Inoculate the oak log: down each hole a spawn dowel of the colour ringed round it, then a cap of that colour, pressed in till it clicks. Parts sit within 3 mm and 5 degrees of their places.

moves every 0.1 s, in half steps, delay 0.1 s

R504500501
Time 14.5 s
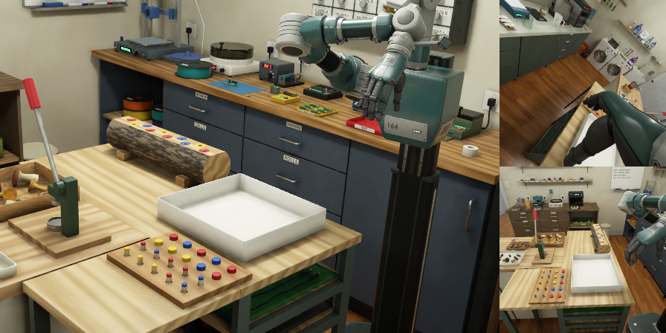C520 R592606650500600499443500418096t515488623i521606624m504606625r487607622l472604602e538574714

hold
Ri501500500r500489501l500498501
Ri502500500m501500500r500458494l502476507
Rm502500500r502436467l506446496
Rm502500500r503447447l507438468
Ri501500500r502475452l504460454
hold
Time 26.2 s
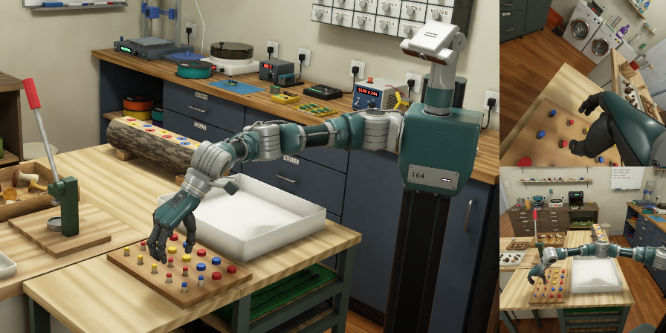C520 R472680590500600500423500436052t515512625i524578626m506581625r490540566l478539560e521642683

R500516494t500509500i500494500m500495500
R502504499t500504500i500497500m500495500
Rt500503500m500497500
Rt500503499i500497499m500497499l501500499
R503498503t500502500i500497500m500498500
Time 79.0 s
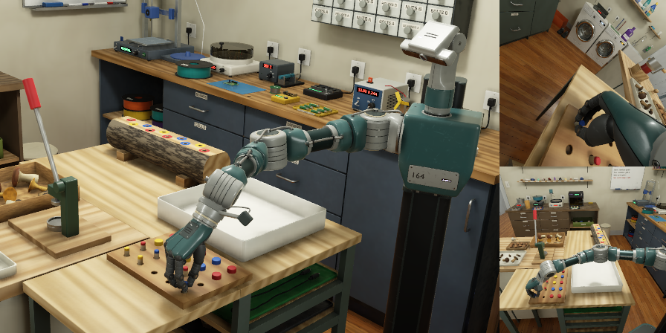C520 R480691580500600501425500434004t515538624i524557624m506558625r490540560l479539554e525644675

hold
R504494501t500507498r500501498l500501499
R504484501m500496498l500501499
R504468501r499501499
R503452503i499497499r499501499l500501499
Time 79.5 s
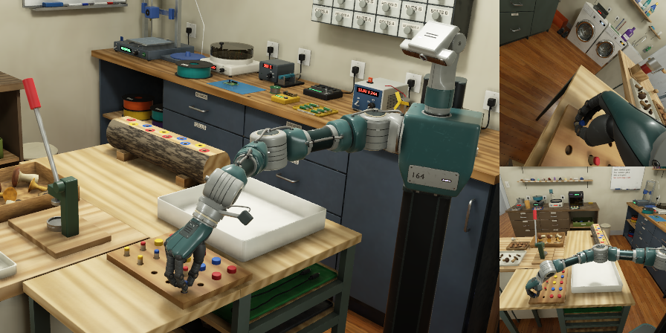C520 R480690579500600501425500434004t515539624i524557625m506558625r491541557l479541552e525643675

R502450523m500495498
R497458562r500501499
R490470599t500507498r500501499
R487478617500498500500e458490615
R488480619
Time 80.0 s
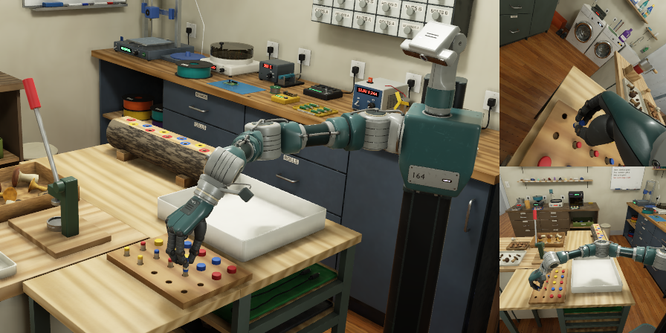C520 R479680590499600500425500434004t515539624i524557624m506558625r490542556l478542551e520640687

R489480618501496498500
R489480616
R489482618
R489482618500498500500
R489482618
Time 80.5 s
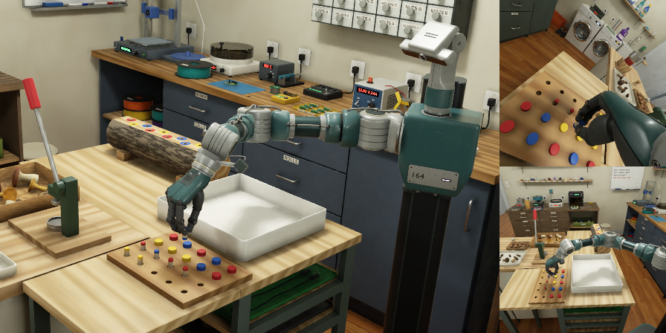C520 R476675620499600500427500432004t515539624i524557624m506558625r490543556l478542551e515638717

R489480618501496498500
R489480618
R489482618
R487482617500498500500
R487482617e535498589
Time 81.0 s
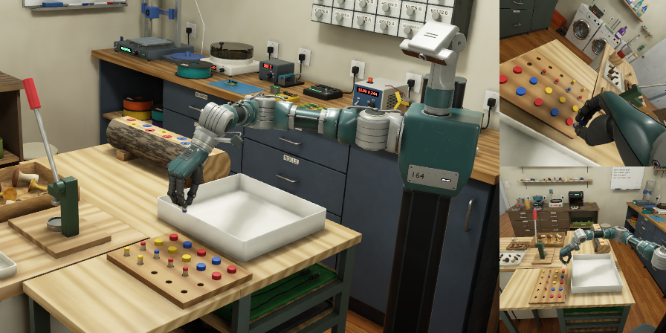C520 R473671650500600500428500430004t515539624i524557624m506558625r490543556l478542551e520636743

R489482618501498498500
R489484616501498498500
R489484616500496500500
R489484616
R489482618500498500500e542510556
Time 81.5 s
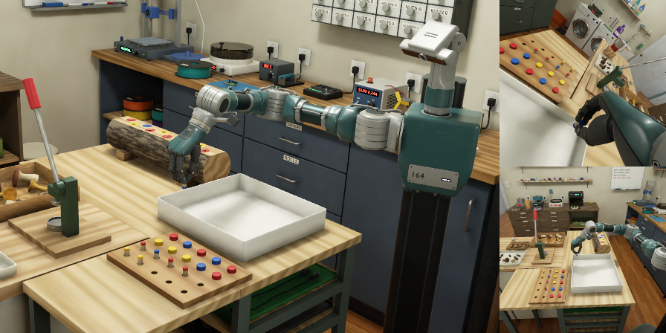C520 R469667680500600500430500429004t515539624i524557624m506558625r490543556l478542551e531636765

R487484617502498499500
R488484615
R488484615500498500500
R489484616500498500500
R488486615500498500500
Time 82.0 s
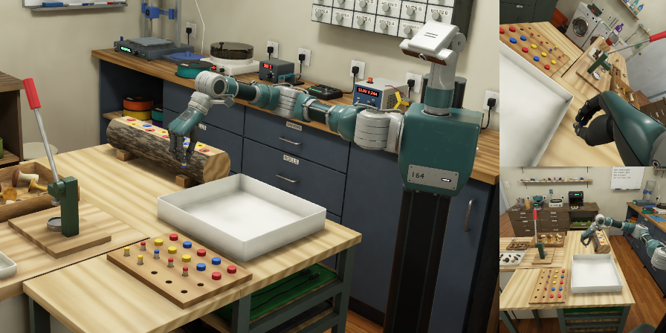C520 R466663710500600500431500428004t515539624i524557624m506558625r490543556l478542551e542638778

R488488615500498500500e522514519
R488488615500496500500
R488488615
R488488613
R488490613502498501500
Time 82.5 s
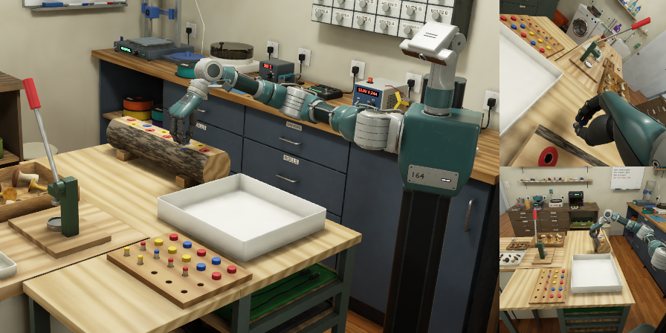C520 R463660740500600500433499426004t515539624i524557624m506558625r490543556l478542551e550640784

R489494611
R488496605501498498500
R491502587501498498500
R495508561
R498508537502498501500
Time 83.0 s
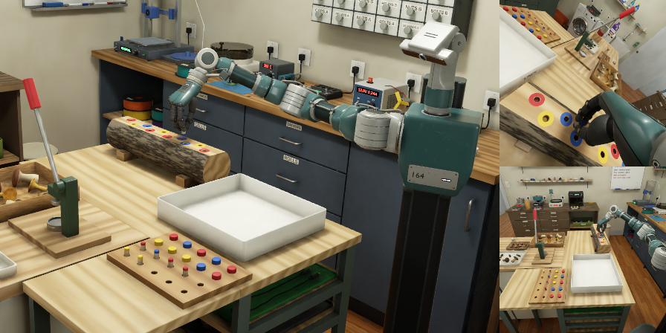C520 R460659768500600499434500425004t515539624i524557624m506558625r490543556l478542551e550638784

R500504515
hold
hold
hold
hold
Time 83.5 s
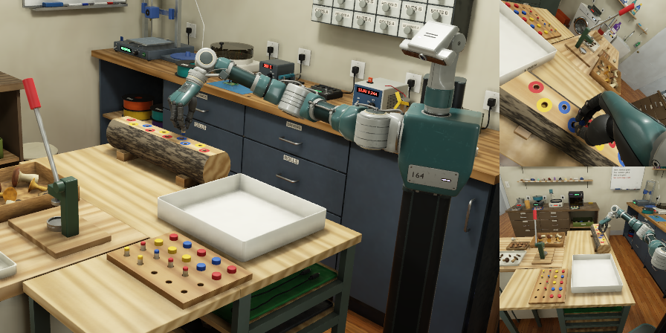C520 R459661773500600500435500424004t515539624i524557624m506558625r490543556l478542551e549638784

hold
R500500494
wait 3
R498504493
R496510493
R496514493
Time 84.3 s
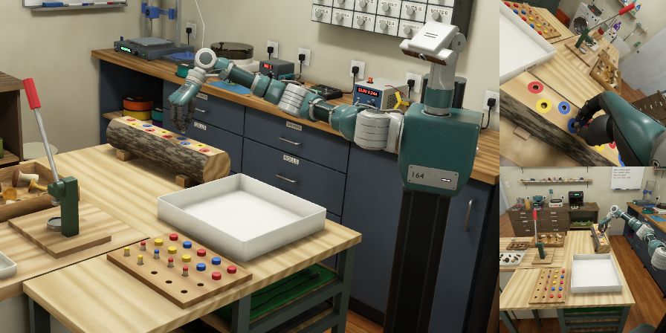C520 R459661773500600500435500424004t515539624i524557624m506558625r490543556l478542551e549638783

R499514496
R503514497
R503512497
R503508497
hold
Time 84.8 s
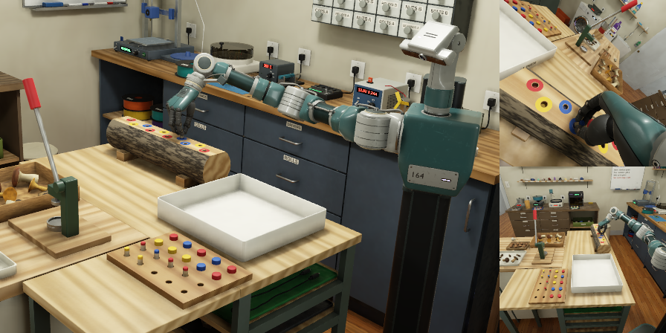C520 R458665772500600500435500424004t515539624i524557624m506558625r490543556l478542551e549640783

hold
hold
Rt500504499i500498500m500498499
R501500496t500501500i500499500m500499500
Rt500499500i500501500m500501500
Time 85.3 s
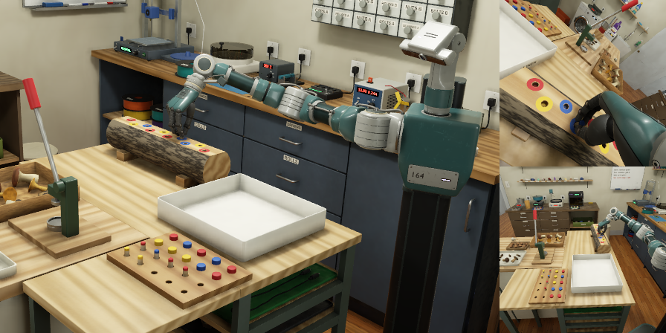C520 R458666772500600500435500424004t515538624i524557625m506558625r490543556l478542551e549640783

Rt500498500i500502500m500502500
R502498499t500498500i500503500m500503500
R503492497t500497500i500504500m500503500
R503478497t500491500i500509500m500507500r500500503l500499503
R503468490i500507500r500499504
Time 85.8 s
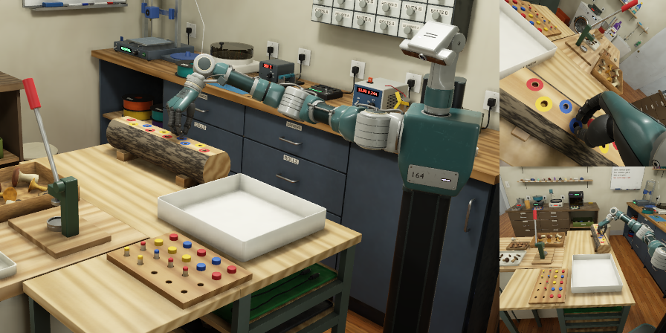C520 R458665772500600500435500424011t515535624i524560625m506561625r490543556l478542551e549640783

R507478460t500493500m500505500r500498507l501498506
R511496426500502500500l500499504
R515508398500504500500i500501501r500500504l500500503
R516510388r500500502l500500502
R517512384500504500500r500500502
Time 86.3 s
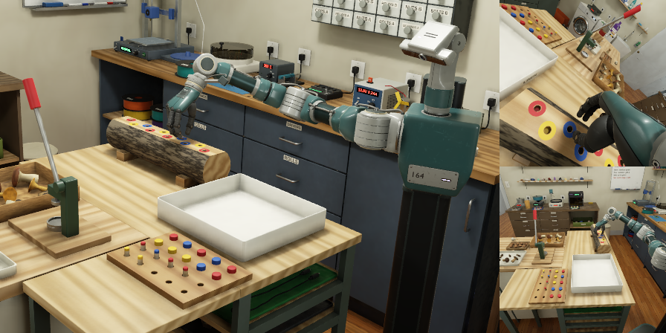C520 R460662757500600500434500425025t515527624i524567625m506567625r490541563l478540557e550640784

R517514384
R517514384499502502500r500500502l501500501
R515514384499502502500
R515514384500504500500
R517514384l500499501
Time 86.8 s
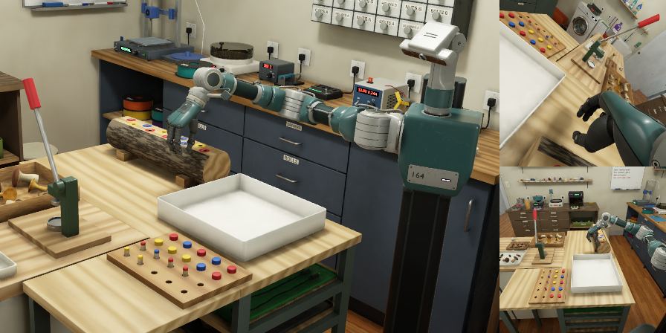C520 R463666728500600500432500427026t515527624i524567626m506567625r490541566l479540559e548641783

R517514384500504500500r500499500
R517514384
R517516384499502502500
R516514386499502502500
R516514386500504500500
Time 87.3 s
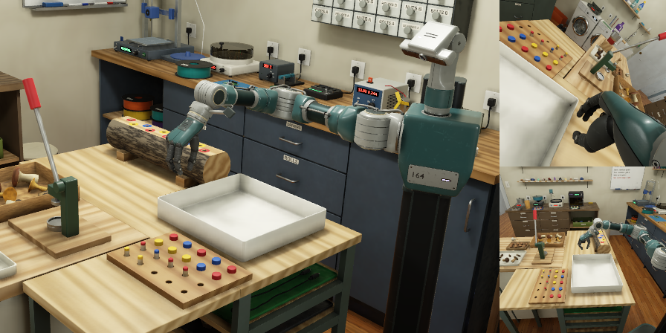C520 R467670698500600500430500429026t515527624i524567626m506567625r490540566l478539560e539638775

R516514386500504500500e451498440
R516516386e452502436
R518514387499502502500
R518514387499504502500
R518516387
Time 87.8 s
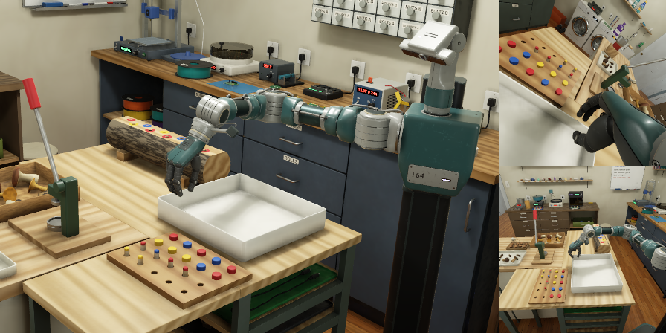C520 R470674669500600501428500431026t515527624i524567626m506567625r490540566l478539560e527637760

R516516386500504500500
R516516388
R518514389
R518514389498502501500
R518514389498504501500
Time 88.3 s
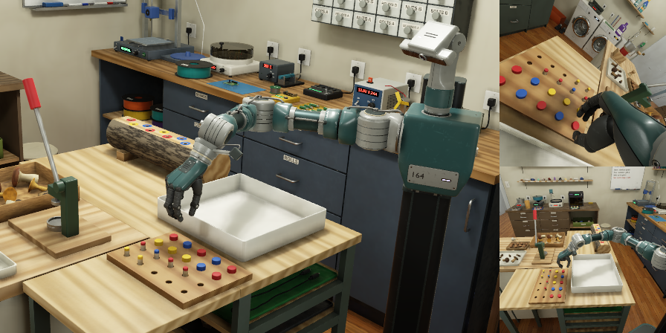C520 R473678639500600501426501432026t515527624i524567626m506567625r490540566l478539560e518637737

R518516389499504502500e488504399
R520516389499504502500e493500394
R517514390
R517514397499502502500
R515514406499504502500
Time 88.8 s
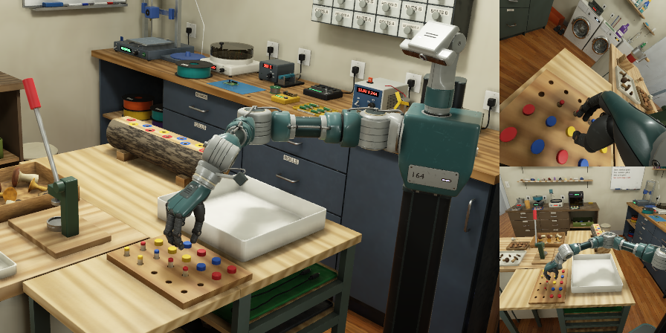C520 R477682610500600500424500435026t515527624i524567626m506567625r490540566l478539560e515638710

R513512427
R510510451
R507504477500502500500
hold
hold
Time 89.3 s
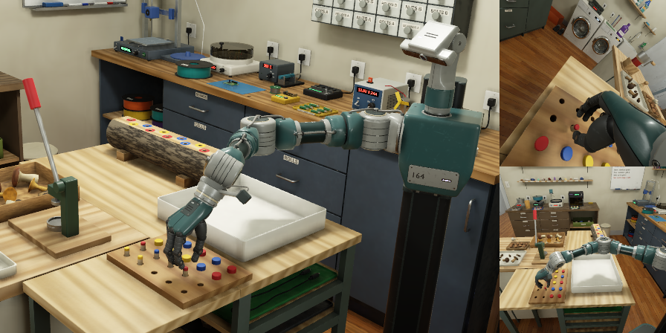C520 R479685596500600501423501436026t515527624i524567626m506567625r490540566l478539560e518640693

hold
hold
hold
R503498505
hold
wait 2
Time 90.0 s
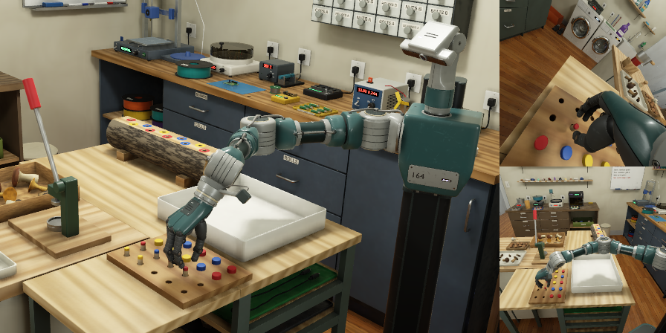C520 R479685597500600501423501436026t515527624i524567626m506567625r490540566l478539560e518640693

R503512503t500502500i500497500m500498500
R503524503t500504499i500496499m500498499r500500499l500500499
R503530505t500502500i500497500m500498500r500501500l501500500
R503524503t500504500i500494500m500495500
R503516503r500500501
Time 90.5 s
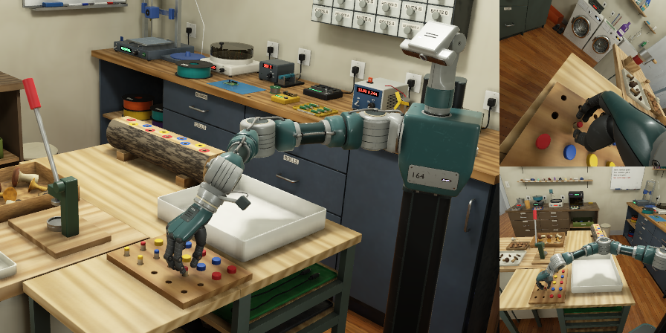C520 R479690597500600501423501436020t515529624i524564625m506565625r490540566l479539559e518641694

Rt500504500i500494500m500495500
Rt500504500i500495500m500495500
Rt500504500m500495500
Rt500504500
Rt499500500i500498499m500499500
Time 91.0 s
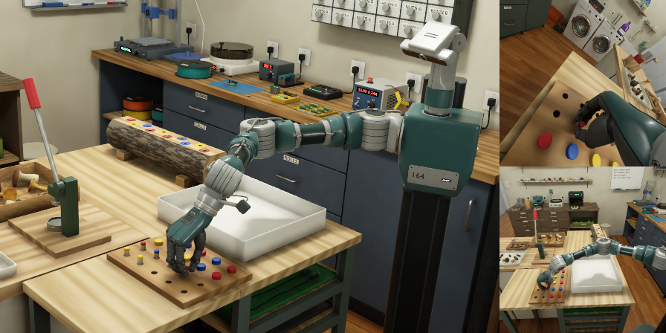C520 R479691597500600501423501436007t515535624i524556626m506558625r490540567l479539560e518642694

Rt500504499i499496499m500498499r500500499l500500499
Rt501508497i499494498m500496498r500500497l500500497
Rt501509497
Rt501509497i499495498m499495498r500500497
R504496501r500500497l501501497
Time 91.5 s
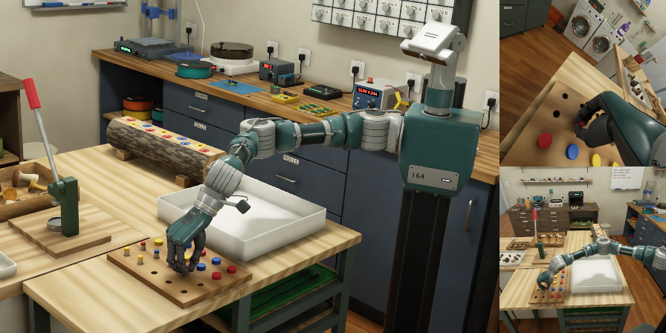C520 R479691597500600501423501436004t515537624i524554625m507557625r490540564l479539557e518642694

R504486501r500500497
R504474501r500500497
R502458501i499496499r500500497l500500498
R502450509e498478506
R494454542m500495498r500501497l500500498
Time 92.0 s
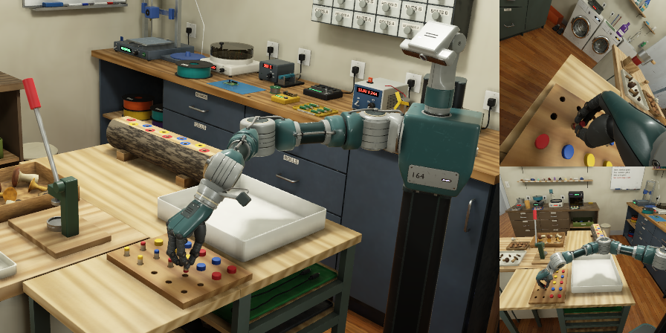C520 R479686597500600501423500436002t515537623i524553625m506557625r490540560l479540554e518641694

R486466583
R480476611500502500500
R479476615r499501499l500501499
R482478613
R482480611
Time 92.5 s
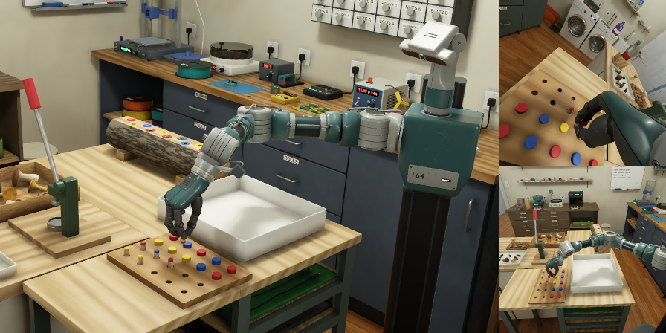C520 R474678620500600500422500437002t515537623i524553625m506556625r490541557l479540552e515638713

R480480613500502500500r500501499l500501499
R479480615
R479480615
R480480613
R480480613501502498500
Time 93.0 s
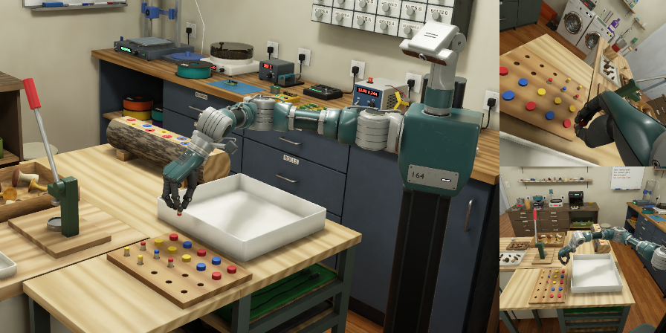C520 R469673649499600500422499438002t515537623i524553625m506556625r490542556l478542551e518637738

R482480613e531500580
R481480615e534504576
R480482613e536506571
R480482613500502500500e537506565
R480482613e539508559
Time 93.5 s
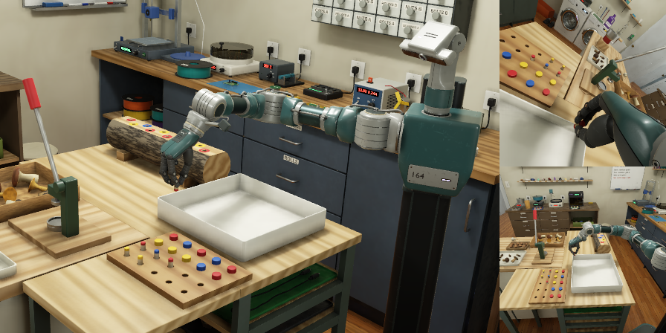C520 R464669678500600500421500438002t515537623i524553625m506556625r490542556l478542551e527637759

R479482615e537510552
R479482615e535508545
R480484613e534506541
R480484613500502500500e530508534
R480484613
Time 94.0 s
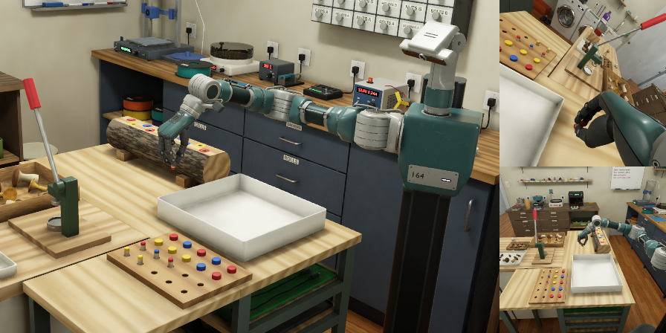C520 R458665707500600500421500439002t515537623i524553625m506556625r490542556l478542551e537639772

R480484613
R480486613502502499500
R480486611
R480486611t500507498m500494497r500501500
R480488611
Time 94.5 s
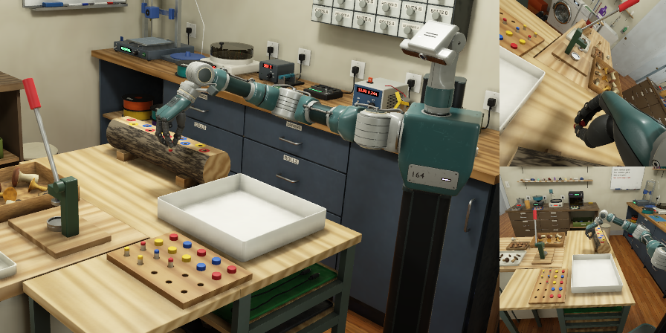C520 R453662736500600500420500440002t515537623i524553625m506556625r490542556l478542551e543640779

R480490613500502500500
R480490611
R480494605
R483498593
R488506569502502501500
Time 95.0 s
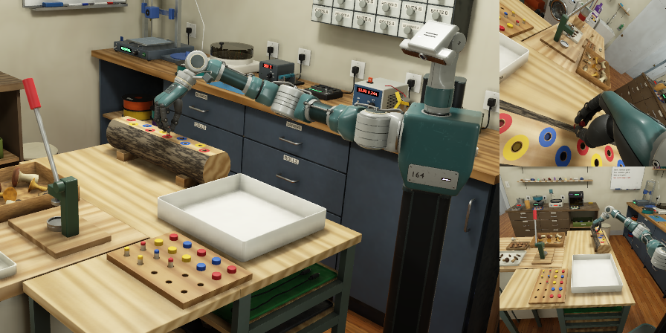C520 R447660765500600500419500441002t515537624i524552625m506556625r490543556l478542551e543638779

R493510546
R498506520
R501502504
hold
hold
hold
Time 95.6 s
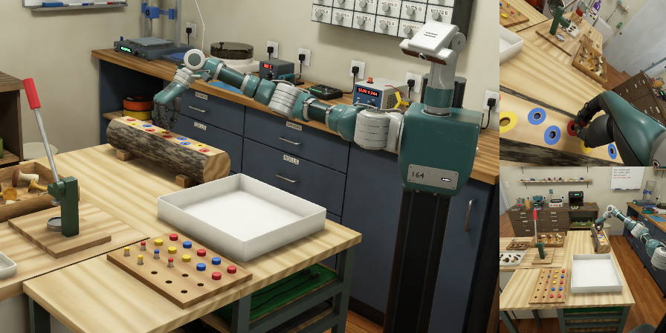C520 R446661774500600500419500442002t515537624i524552625m506556625r490543556l478542551e541637777

hold
R502498492
hold
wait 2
R502504499
R503510503
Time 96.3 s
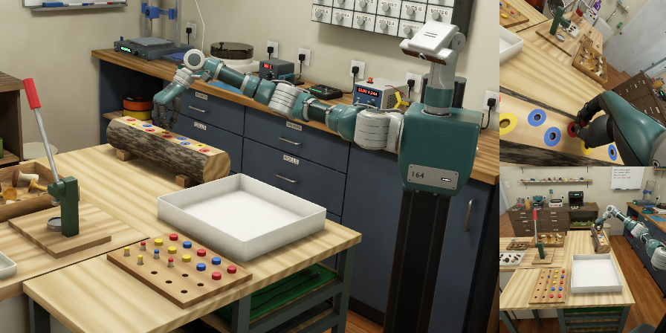C520 R446661773500600500419500442002t515537624i524552625m506556625r490543556l478542551e541637777

R503514503
R502514499
R503514497
R503512497
R503508497
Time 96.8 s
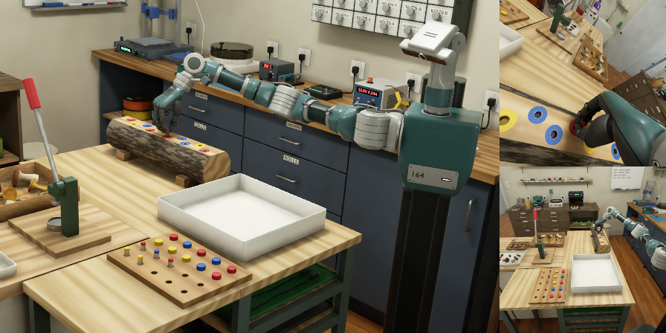C520 R446665774500600500419500442002t515537624i524552625m506556625r490543556l478542551e541638777

R503502497
hold
hold
hold
R503500497t500505499i499497499m500496498
R503502497t500502500i500499500m500499500
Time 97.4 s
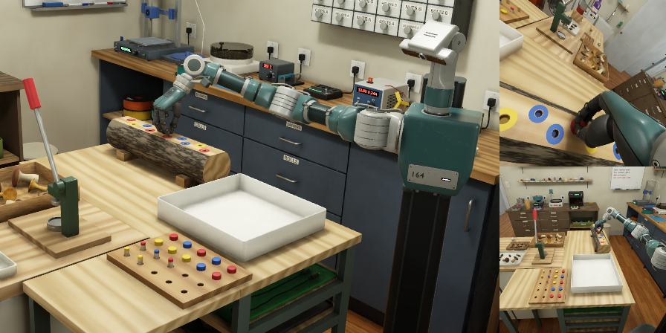C520 R446666774500600500419500442002t515537624i524552625m506556625r490543556l478542551e541639777

Rt500499500i500501500m500501500
Ri500502500
R503496497t500498500i500502500m500502500
R503492497t500498500i500503500m500502500
R503478497t500494500i500508500m500506500r500499501l500499501
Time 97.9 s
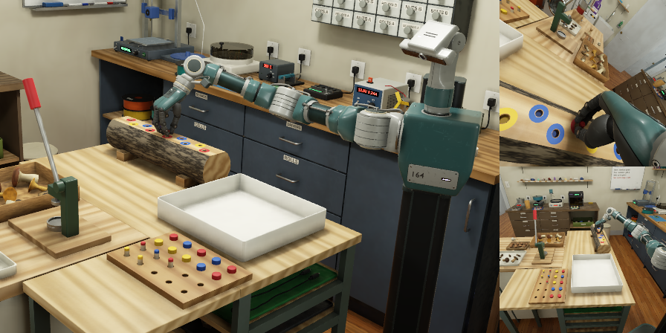C520 R446666774500600500419500442006t515535624i524554625m506558625r490543556l478542551e541639777

R503468490t500491500i500512500m500509500r500498504
R503478459t500494500r500499504l501498505
R503494424t500496500r500499507l501499504
R505508395
R508512386500502500500r500499505l500499505
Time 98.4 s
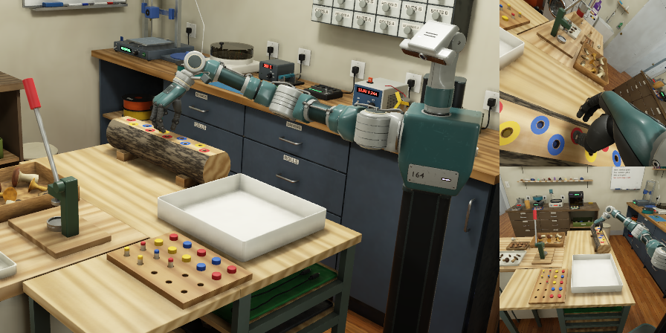C520 R446662767500600500419500442025t515527624i524566625m506567625r490541561l479540555e541638777

R507514381r500500502
R507514381r500500502
R506514379
R507514381
R507514381
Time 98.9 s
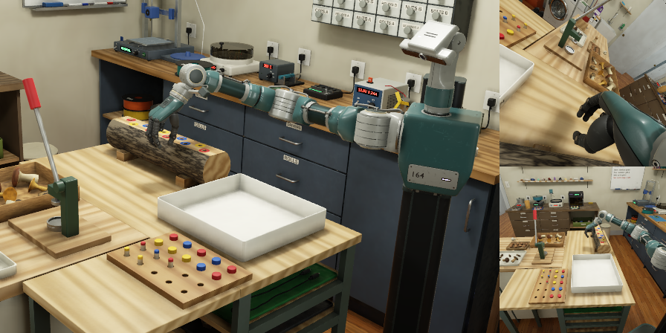C520 R447665738500600501418500443026t515526624i524567625m506568625r490540566l478539559e540640776

R507516383
R507516383499502502500e467498461
R507516383e465498456
R507514383e463496450
R509516384e460496443
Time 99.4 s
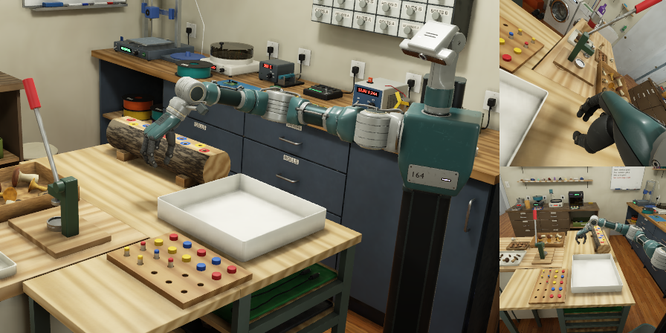C520 R448669708500600500418500443026t515526624i524567625m506568625r490540566l478539560e533639768

R507516383
R507516383
R509516384
R509516384
R508516386
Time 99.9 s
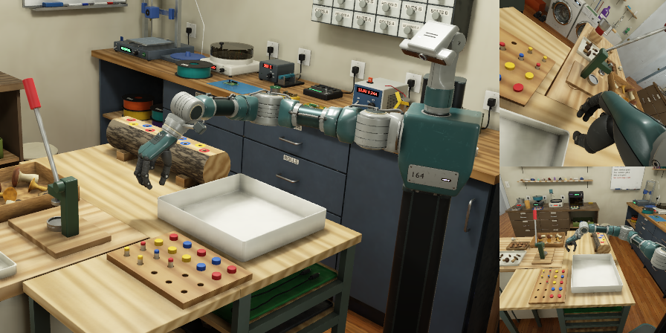C520 R449674678500600500418500443026t515526624i524567625m506568625r490540566l478539560e523638753

R508516386500502500500
R508514386
R508514386
R508516386499500502500
R508516386
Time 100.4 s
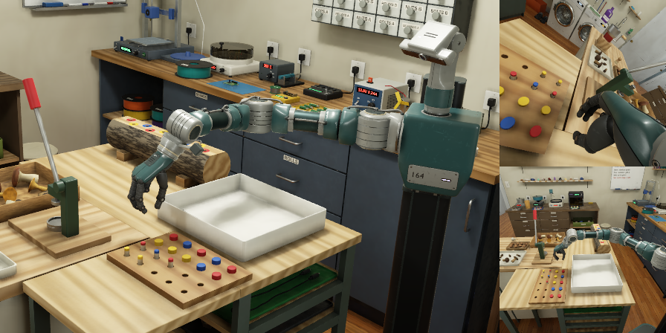C520 R450678648501600501417501444026t515526624i524567625m506568625r490540566l478539560e516637730

R508516386e496500393
R509516388499502502500e504500387
R508514394e512502387
R507514404e519506391
R507512427
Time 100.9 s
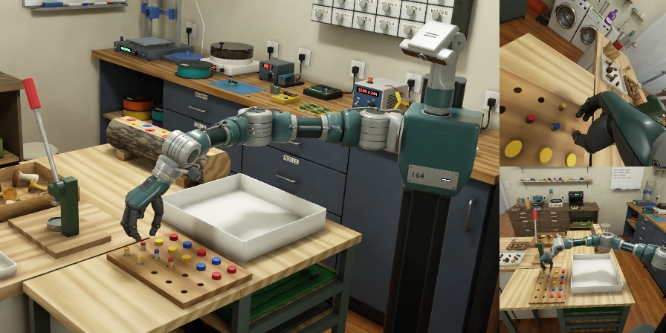C520 R451683618500600500417501445026t515526624i524567625m506568625r490540566l478539560e516638702

R506510450
R505504476
hold
R503498503
hold
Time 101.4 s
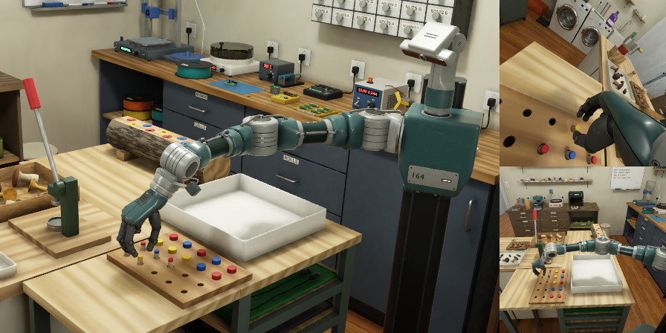C520 R451685606500600500417500445026t515526624i524567625m506568625r490540566l478539560e519638689

hold
hold
R505498504
R507496506
hold
hold
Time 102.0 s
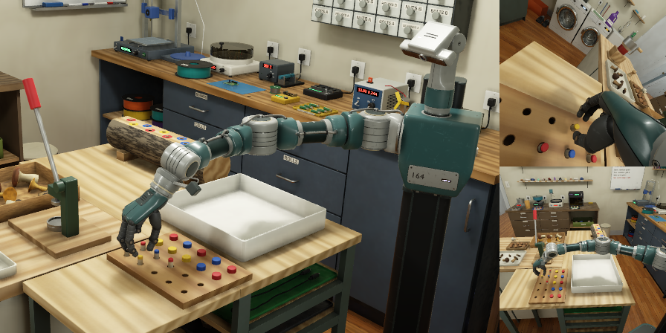C520 R451685607500600500417500445026t515526624i524567625m506568625r490540566l478539560e519638690

R503498503
hold
R503502503t500502500i500498500m500497500
R503514503t501503500m500498500r500500499
R503524503t500499500i499500500m500499500r499500500
R503528503t500504500i500495500m500495500
R503522503
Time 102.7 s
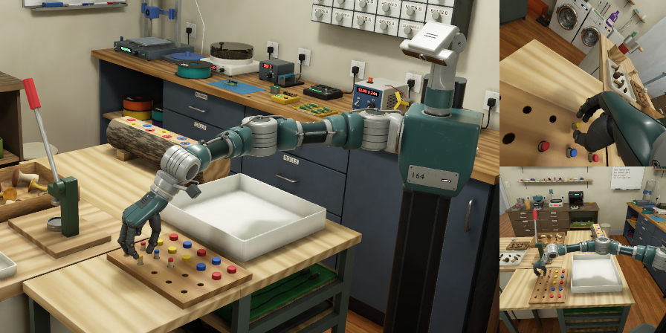C520 R451688607500600500417500445022t515528624i524565625m506566625r490540566l478539560e519640690

R503512503m500495500
Rt500503500i500495500m500495500r501500500
Rt500503500i500495500m500495500
Rt500503500
Rt500503500
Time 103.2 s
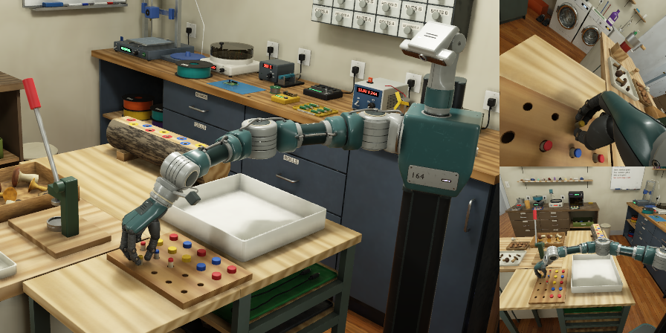C520 R451691607500600500417500445011t515532624i524558625m506558626r490540566l478539560e519641690

Rt500504500
Rt500502500
Rt500503499i499498499m500497499
Rt501506498i499495499m500495498r500500497l501501498
Rt501508497i499495498m500495497
